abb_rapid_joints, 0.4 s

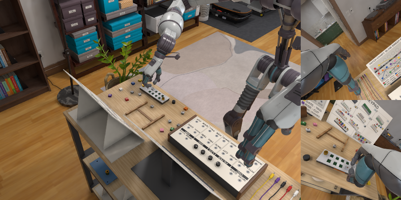R joints 46 67 -56 118 33 -54 52, 593 -317 43, 0 0 -100, 99 10 0, 4, tips 24 41 133, 27 76 136, 9 54 93. L joints 99 64 -60 88 73 -80 20, 771 488 483, 0 0 -100, -100 0 0, 119, tips 22 14 152, 30 -130 154, 6 -130 154. Torso joints 534. Base. Camera 1186 669 936, -38 -65 -66, -86 52 -1
T_ROB_R: MoveAbsJ [45.8,67.3,-56.0,118.1,33.1,-54.4,52.3], vmax, fine, tool0;
T_ROB_R: g_MoveTo 3.7;
T_ROB_R: Set_thumb [24.0,40.9,133.3];
T_ROB_R: Set_index [26.5,75.7,135.6];
T_ROB_R: Set_middle [8.8,54.1,92.7];
T_ROB_L: MoveAbsJ [98.7,64.0,-59.6,87.8,72.8,-80.4,20.4], vmax, fine, tool0;
T_ROB_L: g_MoveTo 119.0;
T_ROB_L: Set_thumb [21.5,13.5,151.9];
T_ROB_L: Set_index [29.9,-129.7,153.6];
T_ROB_L: Set_middle [5.8,-130.2,154.5];
Set_torso [533.9];
Set_base [0.0,0.0,0.0];

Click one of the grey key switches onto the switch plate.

T_ROB_R: MoveAbsJ [46.8,64.4,-56.2,115.8,32.8,-55.4,51.3], vmax, fine, tool0;
T_ROB_R: g_MoveTo 4.0;
T_ROB_R: Set_thumb [23.9,41.0,133.3];
T_ROB_R: Set_index [25.9,75.5,135.5];
T_ROB_R: Set_middle [8.8,54.2,92.9];
T_ROB_L: MoveAbsJ [98.7,64.0,-59.5,87.9,72.8,-80.4,20.4], vmax, fine, tool0;
Set_base [0.0,0.1,0.0];
